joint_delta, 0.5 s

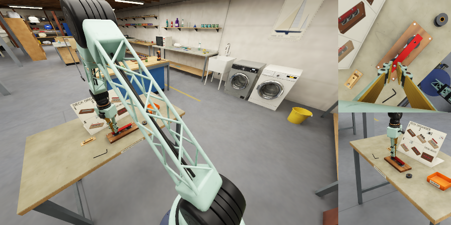R joints -4 46 98 0 36 -119, 840 50 77, 0 0 -100, -84 -53 0, 17. Torso joints 166. Base. Camera 44 152 769, 59 -53 -61, -67 -74 0

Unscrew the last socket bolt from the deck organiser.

R501500501502498958500 B500500500
